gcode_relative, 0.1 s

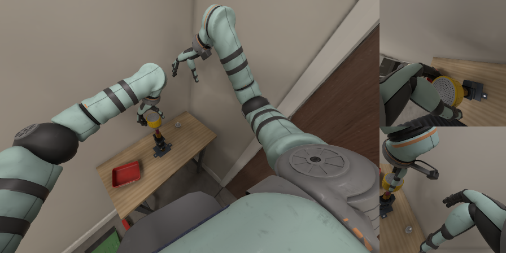R 519 -233 1174, 0 0 -100, 78 63 0, 81, tips 13 -10 103, 18 89 104, 3 90 105. L 481 -66 1035, -8 -30 -95, -26 -92 31, 68, tips 13 1 104, 18 -80 105, 4 -80 105. Base. Camera 91 -37 1445, 55 -29 -78, -44 -90 2

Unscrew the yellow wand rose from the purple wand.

T2 G91 G1 X-1.0 Y0.3 Z0.7 A0.0 B0.0 C0.0 S68.1
